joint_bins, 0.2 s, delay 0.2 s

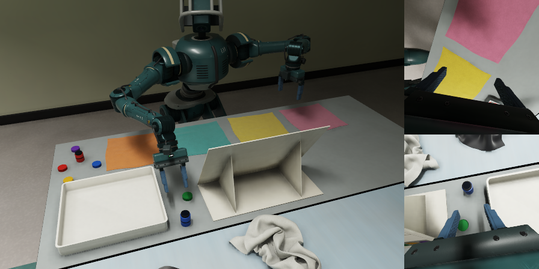R joints 78 60 -74 73 70 -66 25, 617 -472 96, 49 -10 -86, -20 -98 0, 56. L joints 97 59 -81 115 -80 102 -33, 399 250 170, -1 0 -100, 100 -1 -1, 110. Torso joints 255. Base. Camera 1371 -813 807, -73 43 -53, 52 85 -2

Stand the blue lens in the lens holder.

129 120 127 113 128 135 121 127 128 128 128 128 128 128 128 255 128 128 128 128
